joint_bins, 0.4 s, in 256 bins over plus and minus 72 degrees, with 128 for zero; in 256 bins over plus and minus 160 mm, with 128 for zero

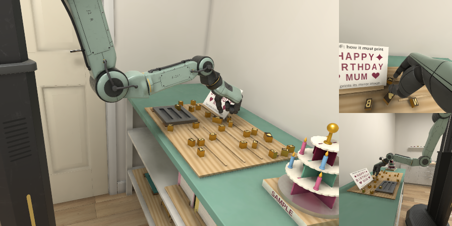R joints 17 8 95 -7 -59 44, 659 -159 71, 32 22 -92, 62 -78 3, 13, tips 20 34 149, 20 79 150, 8 53 89, -13 49 79. Torso joints 716. Base. Camera -246 -674 452, 68 63 -38, 70 -71 6

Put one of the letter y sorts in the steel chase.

129 131 120 127 133 132 28 128 128 128 128 128 128 128 128 128 128 128 128 128 128 128 128
